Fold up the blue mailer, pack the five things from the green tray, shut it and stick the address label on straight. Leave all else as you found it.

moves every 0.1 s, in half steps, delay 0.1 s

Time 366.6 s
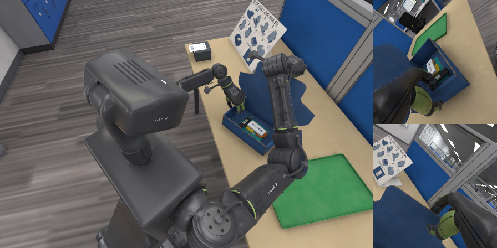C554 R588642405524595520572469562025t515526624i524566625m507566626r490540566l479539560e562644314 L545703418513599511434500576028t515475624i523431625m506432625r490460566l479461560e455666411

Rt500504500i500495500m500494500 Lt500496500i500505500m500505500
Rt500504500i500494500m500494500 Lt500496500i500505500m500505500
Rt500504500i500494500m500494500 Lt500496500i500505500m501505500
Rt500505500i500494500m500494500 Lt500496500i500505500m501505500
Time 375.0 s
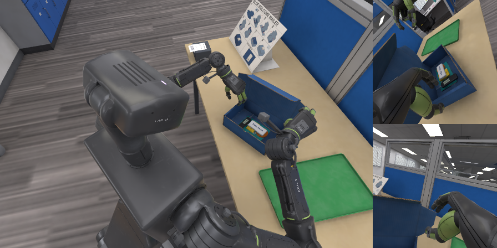C554 R590655361521572566583451527044t515517624i524576625m506577626r490541566l479539560e565669254 L543686421513599502424509564044t514483624i524424625m506424625r490460565l478460557e452663415

R544510483502494532500 L481482526476474495500l500500501
R545512491504488531500 L481482526476474497500
R548512502505484529500 L479482524476474497500
R551514510505482529500 L479482526476474495500
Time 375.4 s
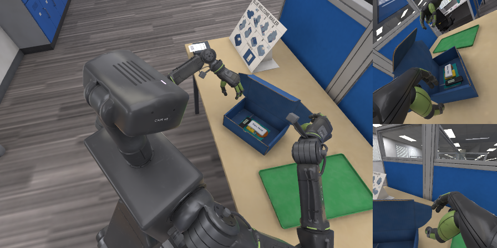C554 R600658359498573568590472533044t515517624i524576625m506577626r490541566l479539560e567664250 L539682426517598487413521545044t514483624i524424625m506424625r490460566l478460559e446664416

R550514518507480527500 L481484526476474495500l501501501
R552514522507480527500 L481484526476474495500
R551514526507482527500 L483484524476474497500
R551514526507482527500 L485482522476474497500
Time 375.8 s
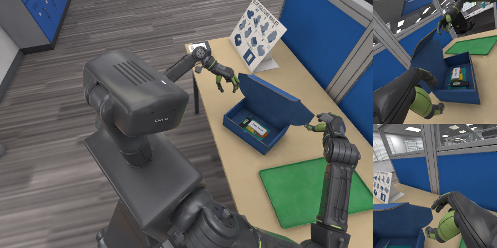C554 R611662363473567569589489545044t515517624i524576625m506577626r490541566l479539560e571660256 L536679431525593474407531522044t514483624i524424625m506424625r490460566l479461560e441666416

R547514524507482525500 L487484523476474495500
R526506515504490517500 L491484521478474497500
R505500505 L494484519476474499500
L498482518476474499500
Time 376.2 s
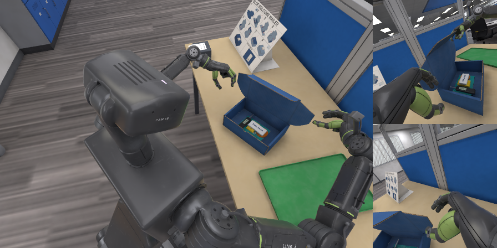C554 R618664368456558568584501554044t515517624i524576625m506577626r490541566l479539560e572659265 L534676436533587463406534497044t514483624i524424625m506424625r490460566l479461560e437668415

R497500496500500498500 L502484516478474501500
R498500498 L506486515477474503500
L510486515477472503500
L512486516478472501500
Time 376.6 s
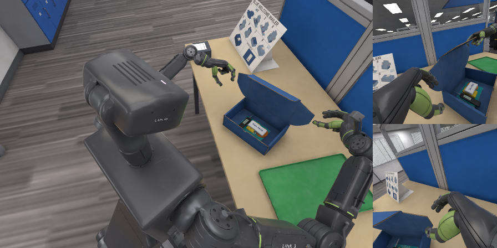C554 R618664367457559568584500554044t515517624i524576625m506577626r490541566l479539560e572659265 L535672440540580455409530473044t514483624i524424625m506424625r490460566l479461560e436668415

L512486516478474501500
L512484514478474501500
L512484514478472501500
L512484514477472503500
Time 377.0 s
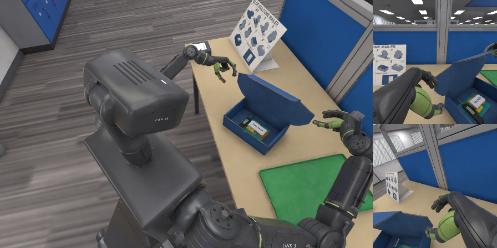C554 R618664367457559568584500554044t515517624i524576625m506577626r490541566l479539560e572659265 L539669443549572451416522450044t514483624i524424625m506424625r490460566l479461560e437668415

L512486514477474503500
L513486512478474501500
L513486512478474501500
L513484512477474503500
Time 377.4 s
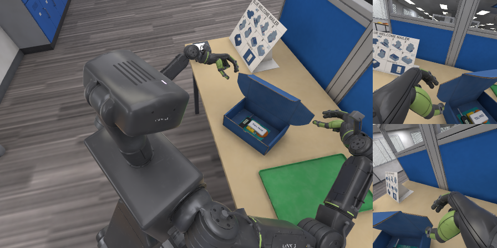C554 R618664367457559568584500554044t515517624i524576625m506577626r490541566l479539560e572659265 L542666446558564450428510431044t514483624i524424625m506424625r490460566l479461560e438668415

L513484512478474501500
L507490507486484500500
hold
hold
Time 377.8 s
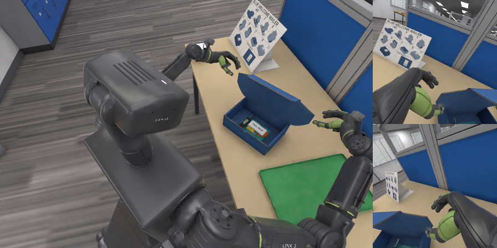C554 R618664367457559568584500554044t515517624i524576625m506577626r490541566l479539560e572659265 L545664448564558450439500421044t514483624i524424625m506424625r490460566l479461560e440668415

hold
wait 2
R498498500 L496500500e498496504
hold
hold
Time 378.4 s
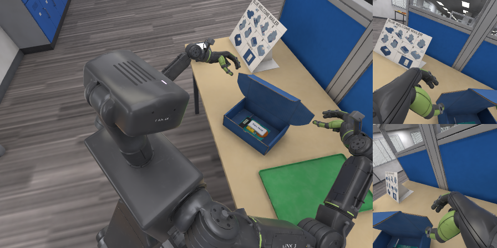C554 R618664367457559568584500554044t515517624i524576625m506577626r490541566l479539560e572659265 L545664449564559450439500421044t514483624i524424625m506424625r490460566l479461560e439667415

hold
R488510515 L514510486
R478524532 L529524475
R473532537 L536532472
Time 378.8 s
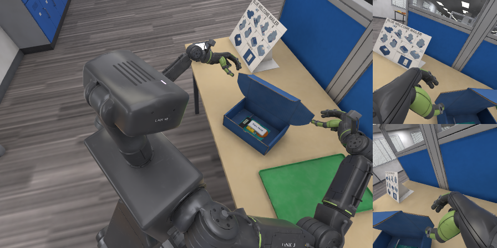C554 R616667371456559568584500554044t515517624i524576625m506577626r490541566l479539560e571660267 L548667446564559450439500421044t514483624i524424625m506424625r490460566l479461560e441669414

R478526534 L533528474
R483514520 L518516482
L505502493
hold
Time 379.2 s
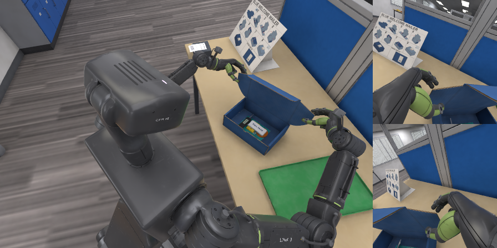C554 R613671376457559568584500554044t515517624i524576625m506577626r490541566l479539560e570663269 L553671443564558450439500421044t514483624i524424625m506424625r490460566l479461560e443671412

hold
Rt500506500i500495500m500494500 L498498500t501495500i500505500m500505500
hold
Ri500495500m500494500 Lt500495500i500505500m500505500
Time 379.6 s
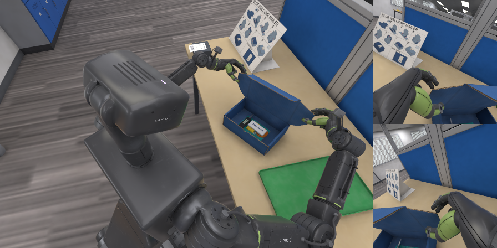C554 R613671376457559568584500554036t515521624i524573625m506572626r490541566l479539560e570663269 L553671443564559450439500421038t515480624i524427625m506427625r490460566l479461560e443671412

R498498498t500504500i500495500m500494500 Lt500496500i500505500m500505500
Rt500504500i500495500m500494500 Lt500496500i500505500m500505500
Rt500504500i500495500m500494500 Lt500496500i500505500m500505500
Rt500504500i500495500m500494500 Lt500496500i500505500m500505500
